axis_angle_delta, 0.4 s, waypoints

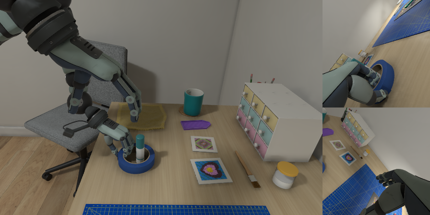R 501 -44 1035, 0 0 -100, 100 0 0, 81, tips 13 -10 103, 18 89 104, 3 90 105, -11 90 102. L 493 161 761, 24 -8 -97, -91 32 -26, 12, tips 12 -23 105, 17 -49 105, 4 -47 105, -11 -50 103. Camera 577 -349 1208, 5 88 -48, 100 -3 5

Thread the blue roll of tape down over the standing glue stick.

right position: 0.1 0.0 0.0
left position: -0.1 0.0 0.0; rotation: -0.22 0.82 -0.53 0.1; gripper: 1.5; thumb: 0.0 0.1 0.0; index: 0.0 -0.1 0.0; middle: 0.0 -0.1 0.0; ring: 0.0 -0.1 0.0
